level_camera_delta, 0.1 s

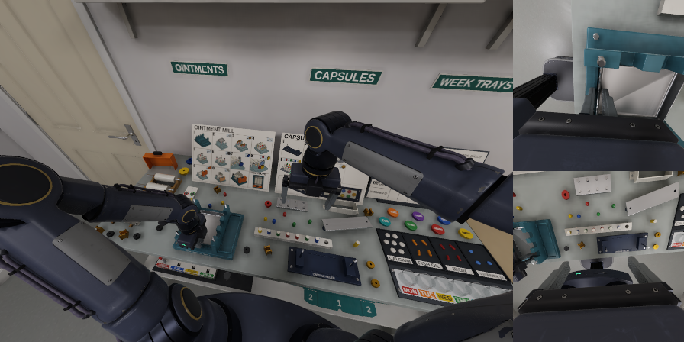R 138 404 298, 0 100 0, 98 0 -18, 110. L -218 661 296, 0 100 0, 18 0 98, 12. Base. Camera 705, 0 69 72, 100 0 0

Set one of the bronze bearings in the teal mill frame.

R500500500500500500500 L501473505500501501520 B500500500
